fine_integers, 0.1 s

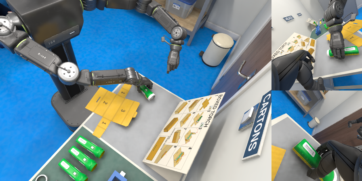R 525 234 24, 22 -2 -97, 9 100 0, 54, tips 12 6 105, 18 72 106, 3 73 105, -10 73 102, -22 72 92. L 569 368 147, 5 -7 -100, -58 81 -9, 32, tips 12 -9 91, 13 -70 91, 5 -37 62, -8 -34 55, -18 -33 50. Base. Camera 865 -252 917, -34 41 -84, 69 72 8
52497,23375,2435,1331,29118,-150,5380,1238,624,10451,1759,7246,10561,341,7284,10535,-1038,7326,10224,-2245,7246,9242,56853,36753,14656,-9530,29633,-1276,3210,1219,-867,9092,1274,-7007,9125,529,-3666,6212,-817,-3395,5546,-1816,-3264,5016,0,0,0

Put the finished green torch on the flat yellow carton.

52516,23356,2444,1337,29112,-155,5058,1238,924,10451,1763,7217,10562,341,6984,10535,-1039,7025,10224,-2345,7346,9142,56853,36752,14650,-9531,29633,-1274,3270,1215,-861,9092,1272,-7010,9120,529,-3662,6153,-888,-3403,5517,-1801,-3267,5017,-1,-8,1
